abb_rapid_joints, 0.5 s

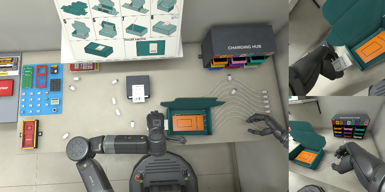R joints -9 54 37 118 91 -76 26, 375 -360 977, 3 65 -76, 100 -4 0, 26, tips 15 27 124, 21 67 125, 4 67 125, -13 68 122, -28 70 109. L joints 80 32 -78 126 49 -98 83, 409 57 937, -4 1 -100, -100 8 4, 45, tips 16 -14 125, 21 -73 125, 4 -73 125, -12 -73 121, -27 -88 110. Torso joints 268. Base. Camera 315 127 1984, 22 -1 -98, -5 -100 0
T_ROB_R: MoveAbsJ [-9.2,53.9,36.7,118.2,90.9,-76.2,26.0], vmax, fine, tool0;
T_ROB_R: g_MoveTo 25.6;
T_ROB_R: Set_thumb [15.1,26.7,124.1];
T_ROB_R: Set_index [21.2,67.4,125.3];
T_ROB_R: Set_middle [4.0,67.3,125.2];
T_ROB_R: Set_ring [-12.6,67.5,121.8];
T_ROB_R: Set_little [-27.7,69.7,109.4];
T_ROB_L: MoveAbsJ [80.2,31.8,-78.0,126.5,48.8,-98.0,82.6], vmax, fine, tool0;
T_ROB_L: g_MoveTo 44.8;
T_ROB_L: Set_thumb [15.6,-13.6,124.5];
T_ROB_L: Set_index [21.0,-73.4,125.4];
T_ROB_L: Set_middle [3.8,-73.4,125.0];
T_ROB_L: Set_ring [-12.0,-72.6,121.5];
T_ROB_L: Set_little [-27.0,-87.8,109.6];
Set_torso [267.8];
Set_base [0.0,0.0,0.0];

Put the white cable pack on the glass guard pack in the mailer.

T_ROB_R: MoveAbsJ [-9.2,53.9,36.7,118.4,90.8,-76.2,26.2], vmax, fine, tool0;
T_ROB_R: g_MoveTo 25.8;
T_ROB_R: Set_thumb [15.3,26.4,124.1];
T_ROB_R: Set_index [21.2,67.2,125.0];
T_ROB_R: Set_middle [3.9,67.9,125.2];
T_ROB_R: Set_ring [-12.6,67.5,121.9];
T_ROB_R: Set_little [-27.6,69.4,109.1];
T_ROB_L: MoveAbsJ [81.4,13.7,-81.3,114.6,46.2,-101.8,89.4], vmax, fine, tool0;
T_ROB_L: g_MoveTo 30.3;
T_ROB_L: Set_thumb [14.6,-27.6,122.5];
T_ROB_L: Set_index [20.9,-66.2,124.3];
T_ROB_L: Set_middle [4.1,-69.2,124.0];
T_ROB_L: Set_ring [-12.0,-70.6,120.5];
T_ROB_L: Set_little [-27.6,-90.3,108.5];
Set_base [0.2,0.0,0.0];
